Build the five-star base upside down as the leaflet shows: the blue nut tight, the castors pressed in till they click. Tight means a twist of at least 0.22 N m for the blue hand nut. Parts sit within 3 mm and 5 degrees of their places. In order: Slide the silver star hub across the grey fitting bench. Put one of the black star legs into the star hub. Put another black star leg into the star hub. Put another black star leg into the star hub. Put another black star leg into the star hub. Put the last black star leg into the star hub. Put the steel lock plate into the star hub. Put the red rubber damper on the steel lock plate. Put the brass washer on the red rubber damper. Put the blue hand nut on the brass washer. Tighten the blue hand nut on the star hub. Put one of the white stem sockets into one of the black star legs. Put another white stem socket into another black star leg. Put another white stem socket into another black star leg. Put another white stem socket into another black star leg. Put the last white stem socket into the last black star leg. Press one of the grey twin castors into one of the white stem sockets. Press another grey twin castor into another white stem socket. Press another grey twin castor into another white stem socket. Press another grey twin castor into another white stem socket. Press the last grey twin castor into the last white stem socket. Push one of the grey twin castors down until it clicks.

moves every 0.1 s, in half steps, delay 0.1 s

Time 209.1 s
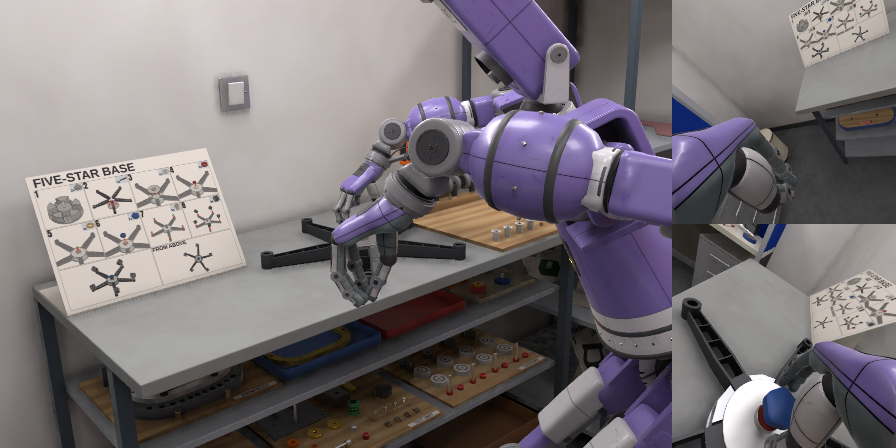C517 R509630667501600501416502445060t513512624i524587625m507589625r490541564e598566675 L508594470500600500595500470000t514459623i522450625m504450625r487449622e595556424

R499500497500396500500r500500501
R501502498500396500500i500498500m500498500
R500504500501394498500e399518483
R500504500501394498500
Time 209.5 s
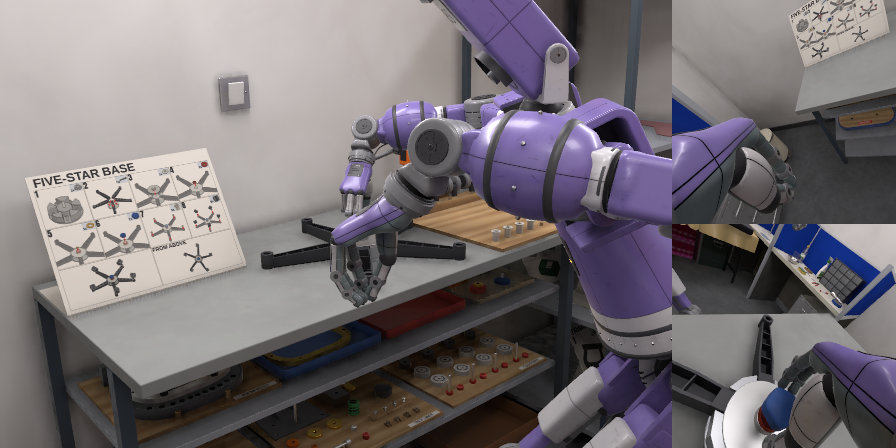C517 R509630666500600500474500403055t515512624i524582625m507582625r490540566e581572675 L508594470500600500595500470000t514459623i522450625m504450625r487449622e595556424

R500500500501394498500
R502502501502394496500
R499502502503396497500
R500504500503396499500e445488477
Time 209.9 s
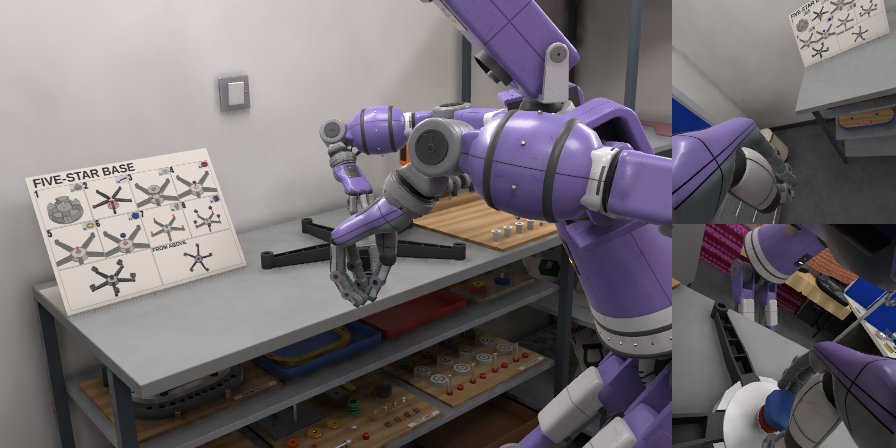C517 R509630666500600499549499413054t515512624i524581625m507582625r490540566e562574669 L508594470500600500595500470000t514459623i522450625m504450625r487449622e595555424

R500502500503396499500e462468482
R502500501503394499500e471464487
R502500501503392499500e483468493
R502502501501394498500e498474499
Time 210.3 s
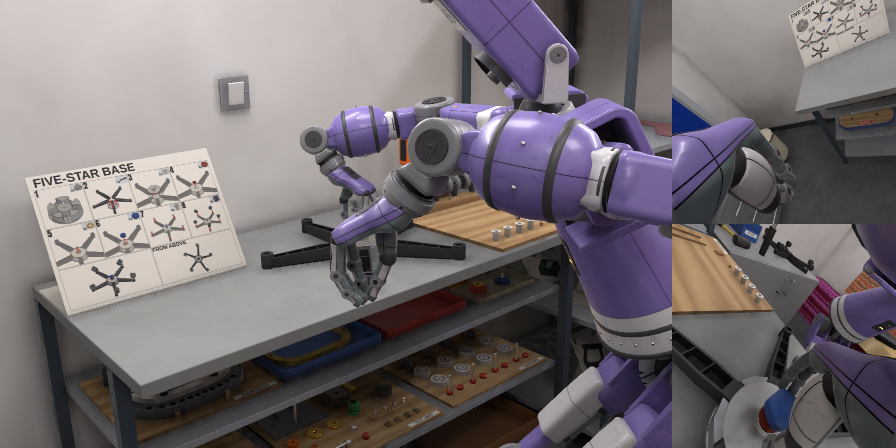C517 R508630666500600500595500470054t515512624i524581625m507582625r490540566e554569665 L508594470500600500595500470000t514459623i522450625m504450625r487449622e595556424

R499500502500394500500
R499500502500394500500
R500500500500394500500
R501502498500394500500e542490520
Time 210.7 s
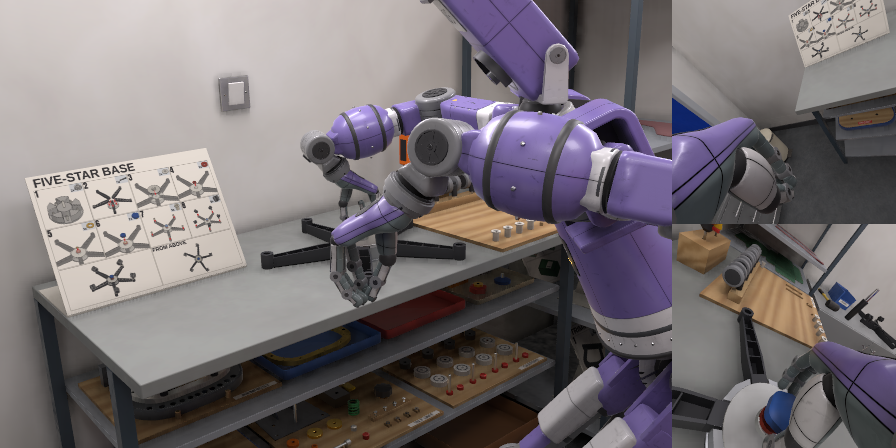C517 R508630667501600500585499553054t515512624i524581625m507582625r490540566e557565668 L508594470500600500595500470000t514459623i522450625m504450625r487449622e595556424

R500500500500396500500
R500500500498396499500
R502500501498398499500
R502500501500396500500
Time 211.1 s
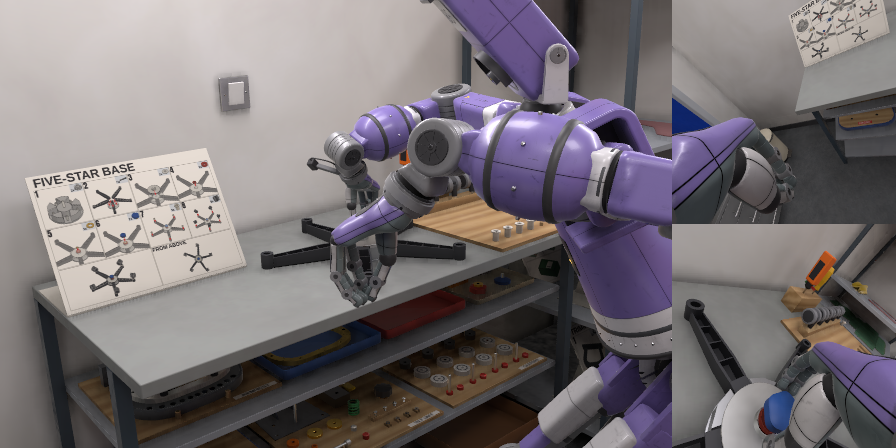C517 R508630667501600500534499594054t515512624i524581625m507582625r490540566e566565671 L508594470500600500595500470000t514459623i522450625m504450625r487449622e595556424

R500500500500396500500
R500500500500410500500
R500500500497430501500
R500502500497458501500
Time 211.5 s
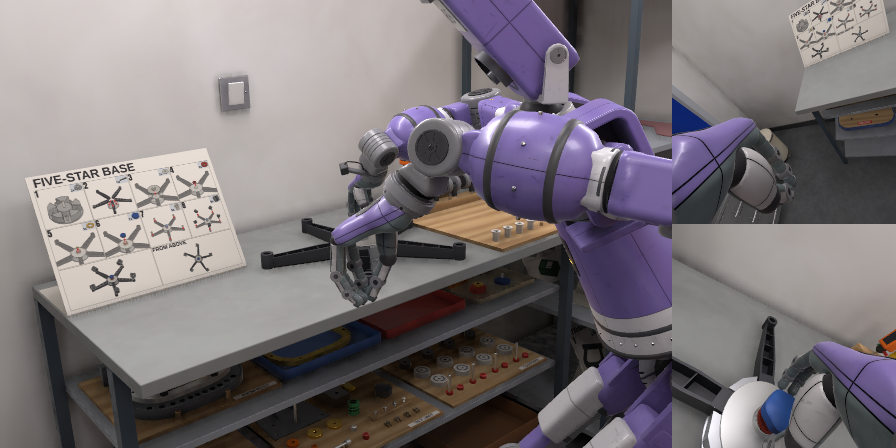C517 R509630667502600501464500593054t515512624i524581625m507582625r490540566e584568675 L508594470500600500595500470000t514459623i522450625m504450625r487449622e595556424

hold
hold
R499500502500500500500
hold
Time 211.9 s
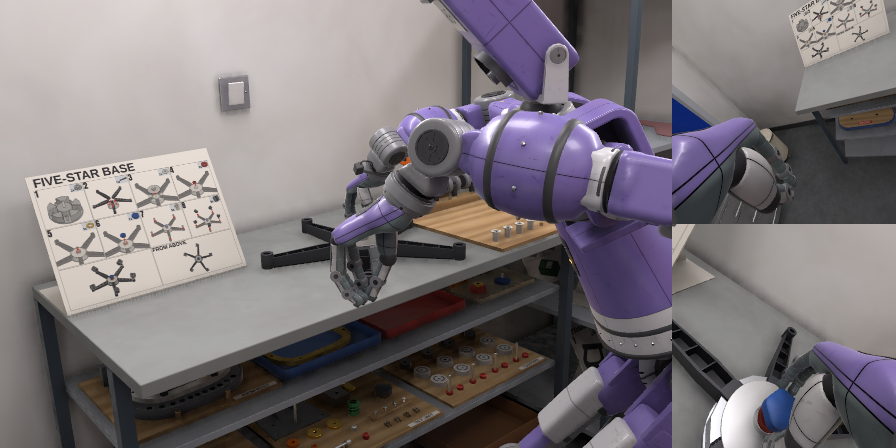C517 R508630666501600500447500585054t515512624i524581625m507582625r490540566e590569676 L508594470500600500595500470000t514459623i522450625m504450625r487449622e595556424

R502500501
Rt500502500i500498500m500498500
R501494503500504500500t500505500i500495500m500495500
R502488505500508500500i500495500
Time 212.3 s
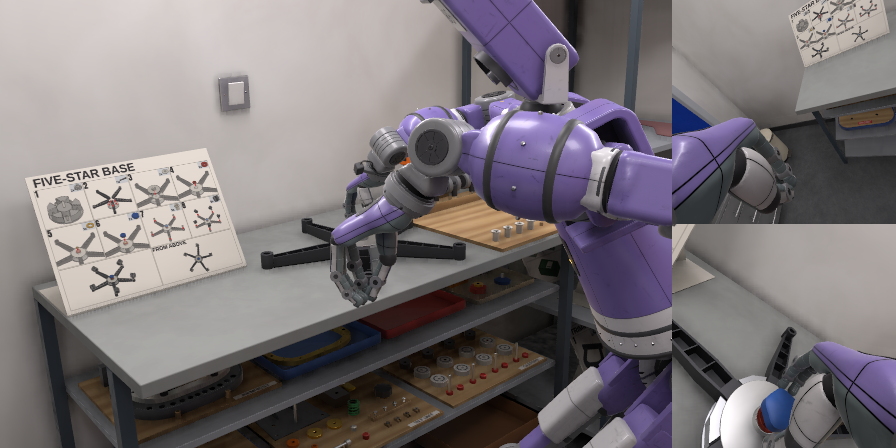C517 R509630667501600501447500585053t515513624i524581625m507581625r490540566e590569676 L508594470500600500595500470000t514459623i522450625m504450625r487449622e595556424

R501490503t500504500i500495500m500495500
Rt500499500i500495500m500495500
Ri500495500m500495500
R500500500500504500500i500496500m500495500
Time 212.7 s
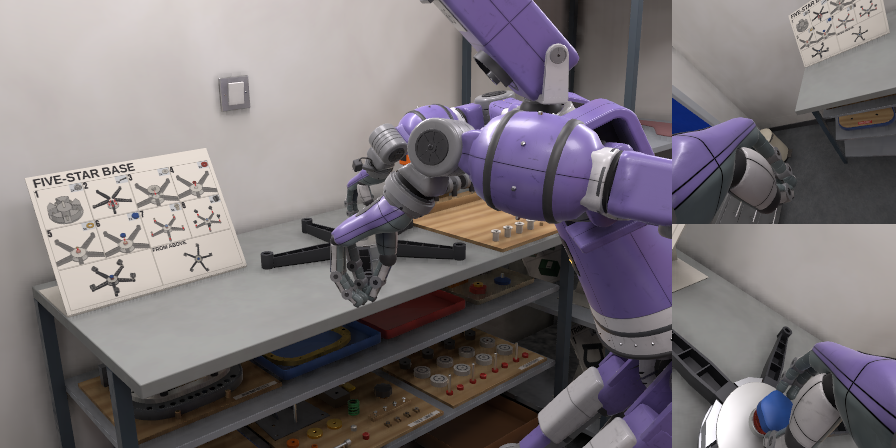C517 R509629667501600500450500586044t515516624i524574625m507575625r490540566e590569676 L508594470500600500595500470000t514459623i522450625m504450625r487449622e595556424

R500500500500526500500i500496500m500495500
R500502500500552500500i500498500m500495500
R500508500500576500500i500501500m500495500
R500514500500596500500m500495500
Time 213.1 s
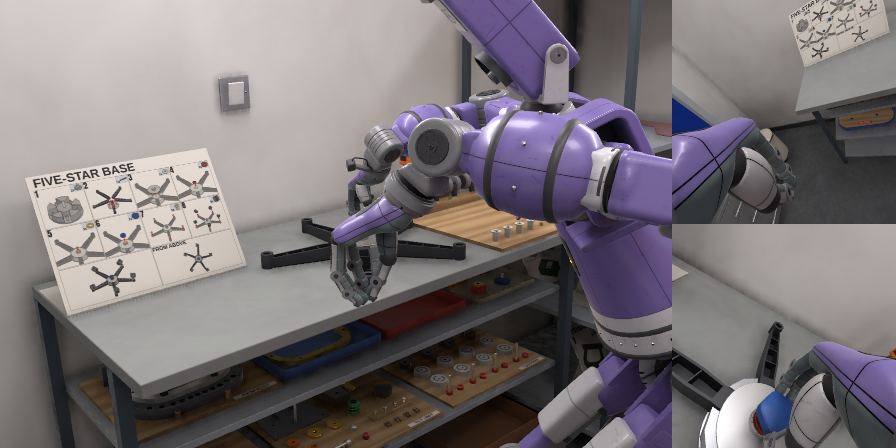C517 R509629667501600500466500594040t515514624i524571625m507569625r490540566e585568675 L508594470500600500595500470000t514459623i522450625m504450625r487449622e595556424

R500514500501604498500t501514498i499494499m499495498r500500499
R500512500501606498500t503529494i498486497m499489495r500500497
R498508499503608499500t505542487i498480494m499483492
R499510502503606499500t507541487r500500497
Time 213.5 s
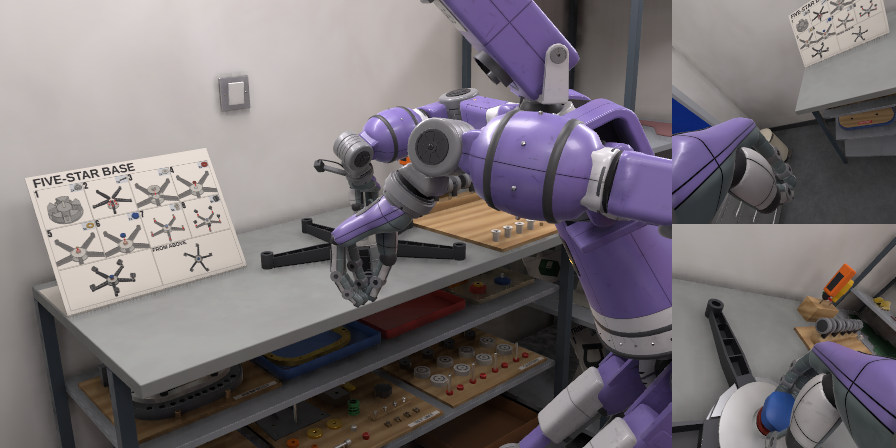C517 R509631667501600500536500593035t513517624i523567625m506566625r490540565e567567672 L508594470500600500595500470000t514459623i522450625m504450625r487449622e595556424

R498512504501606498500t508541486i498482494m499481492r500500497
R498514504500606500500t510541486i497482494
R498516506502604501500r500500497
R498516506503606499500t512540486i497481494
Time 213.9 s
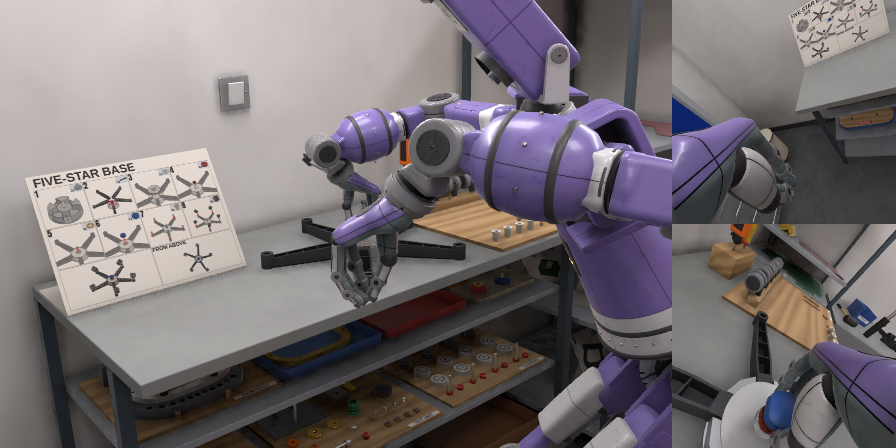C517 R509631666501600500591499542032t510519624i524567625m505566624r490540561e556569667 L508594469500600500595500470000t514459623i522450625m504450625r487449622e595556424

R498516506501608498500t509540486i498481494r500501497
R497518507501606498500
R498518510502608501500
R501514509502606501500t510537487r500501499
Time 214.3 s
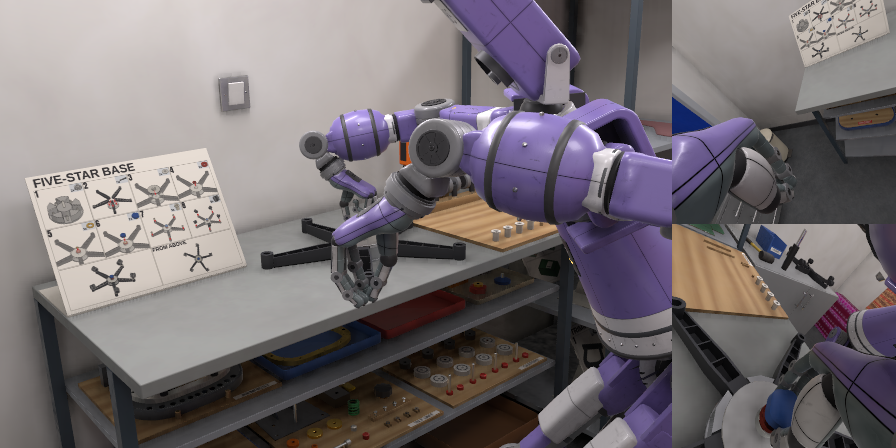C517 R509632666501600500595499468031t509521623i524567625m504567625r490541557e554572665 L508595469500600500595500470000t514459623i522450625m504450625r487449622e595556424

R502508505502608501500t510537486i496478492m501480492
R502512505500610500500
R501514507500608500500t512537486i496479493r500501499
R501516507502608501500
